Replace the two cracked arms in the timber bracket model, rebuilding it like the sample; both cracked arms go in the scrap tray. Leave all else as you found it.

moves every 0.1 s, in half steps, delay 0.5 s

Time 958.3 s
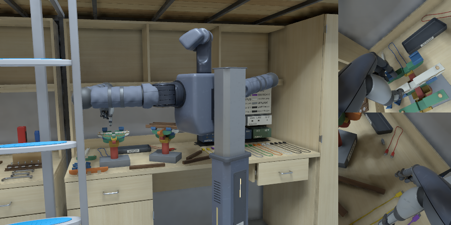C507 R557583694493596473424512563096t515488623i521606624m504606625r487607622l472604602e648504662 L413561642500600500523500403016t515475625i515431626m506457574r490460566l479461559e407518538

hold
L500500500
L500506500
L500516500
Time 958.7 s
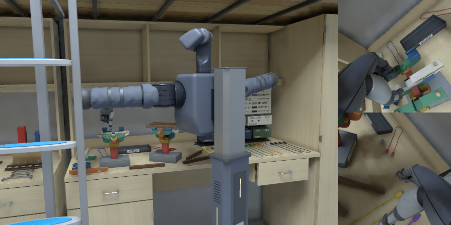C507 R557583694493596473424512563096t515488623i521606624m504606625r487607622l472604602e648504662 L413566642500600500523500403016t515475625i515431626m506457574r490460566l479461559e408519538

L498526501
L497532499t500495500i500505500
L500528500t500494500i500506500
L500520500i501506500
L500510500t500495500i501507500
Lt500495500i501506500
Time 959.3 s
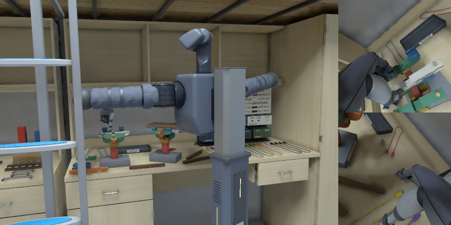C507 R557582694493596474424512563096t515488623i521606624m504606625r487607622l472604602e648504662 L413568642500600500523500403016t515475625i515431626m506457574r490460566l479461559e408520538

Lt500500499
Lt500496498i500505498
Lt500491497i501509497m500500497r500500497l500500497
Li501507497
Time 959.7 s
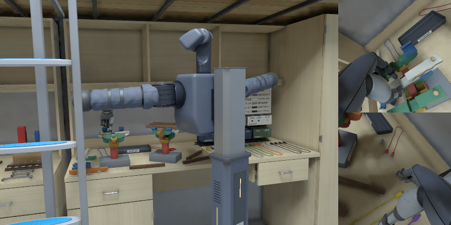C507 R557582694493596474424512563096t515488623i521606624m504606625r487607622l472604602e648504662 L412573642500600500523500403008t515470625i515437626m506457574r490460566l479461559e408521538

L500500500499500498500t501490498i501507498m500500497r500500497
L500498500500500496500m500500497r500500497l501499498
L500496500501500493500t501492498m500500497r500500497l501499498
L499488498502500495500i502509497m500500497l501499498
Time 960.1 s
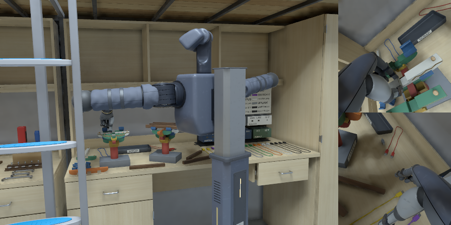C507 R557583694493596473424512563096t515488623i521606624m504606625r487607622l472604602e648504662 L412573642500600500523500403006t515470624i516440626m506457574r490460566l479461559e408521538

L499480498500500496500m500500497r500500497l500500498
L500466500
L502452499m500500497r500499498l500500498
L502440490500496500500
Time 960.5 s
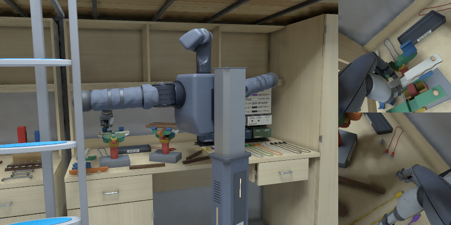C507 R557582694493596473424512563096t515488623i521606624m504606625r487607622l472604602e648504662 L412573642502600500523500403005t515468624i515439626m507456570r490460562l479460556e408521538

L504432479500492500500
L507440456499482503500m500499498r499499499l500499499
L511452434499472503500
L511466421499468503500
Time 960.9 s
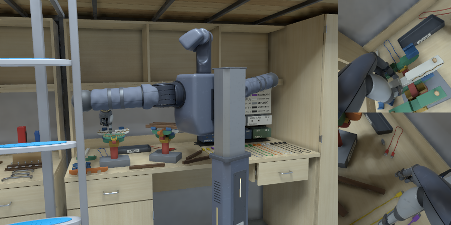C507 R557582694493596473424512563096t515488623i521606624m504606625r487607622l472604602e648504662 L412568642505600501523499403005t515468624i516440626m507456567r490460559l479460554e408519537

L513474420497468503500r500499499
L510480428497470503500
L509484441497474503500
L507490460499482503500
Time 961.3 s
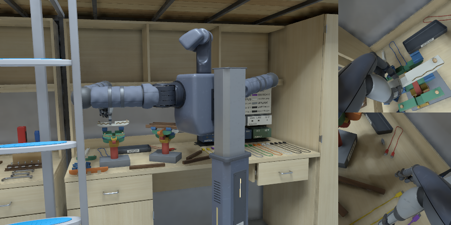C507 R557583694493596473424512563096t515488623i521606624m504606625r487607622l472604602e648504662 L413555635503600501533500406005t515468624i516440625m507456564r490459558l479459552e409516530

L505494476498490501500
L502496488
hold
L500500500500500500500
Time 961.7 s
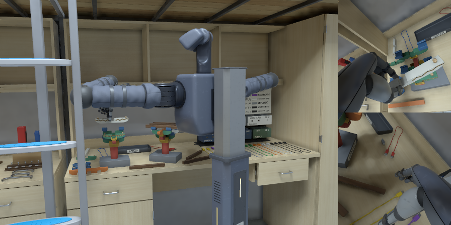C507 R557582693493596473424512563096t515488623i521606624m504606625r487607622l472604602e648504662 L415550620501600501551500414006t515468624i516440625m507455563r490458557l478459552e412515520

hold
hold
B501500494
B501500483
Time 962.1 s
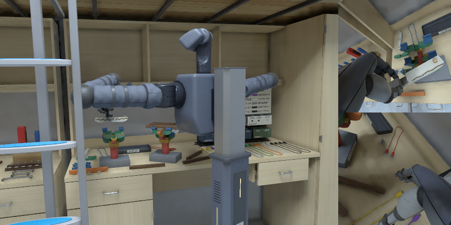C507 R557582694493596473424512563096t515488623i521606624m504606625r487607622l472604602e648504662 L416548614500600500559500419006t515468624i516440625m507455563r490458557l478459552e414515516

B502500470
R503500501 L502498504 B503500459
L504498503 B505500449
R503500501 B505500440
L501500502 B506500432
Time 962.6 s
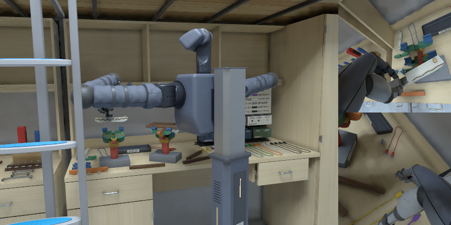C507 R558582693493596474424512564096t515488623i521606624m504606625r487607622l472604602e650504660 L417548615500600500558500419006t515468624i516440625m507455563r490458557l478459552e413515519

R502500499 B506500427
B507500423
B507500422
Lt502492498i500508498r500499499 B507500421
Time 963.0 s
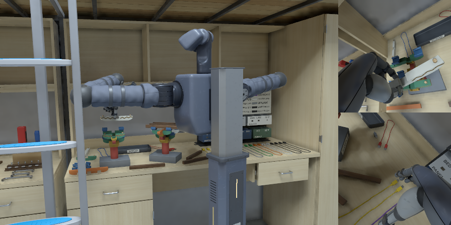C507 R571582692490596474432512572096t515488623i521606624m504606625r487607622l472604602e657504651 L422548630500600500549500413006t515468624i516440625m507455563r490458557l478459552e408515533

B506500423
B506500427
B506500433
B505500441
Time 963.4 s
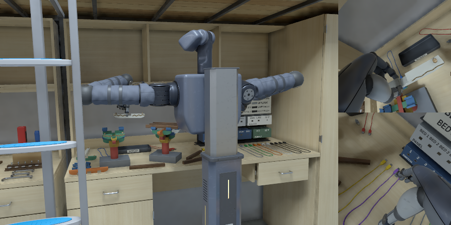C507 R599582685485596477451512586096t515488623i521606624m504606625r487607622l472604602e674503620 L439548661500600500527500404006t515468624i516440625m507455563r490458557l478459552e402515575

B504500450
B504500460
B503500471
R499500502 L498500499 B502500484
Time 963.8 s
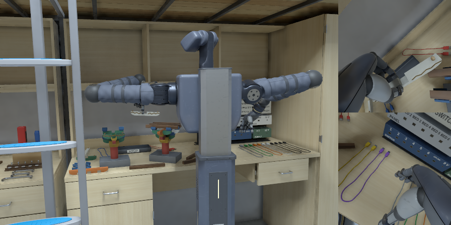C507 R622582673480596482471512595096t515488623i521606624m504606625r487607622l472604602e681503594 L461548684500600500505500400006t516468624i515440626m507455563r490457556l478459552e406515608

R497500503 L496500498
hold
hold
hold
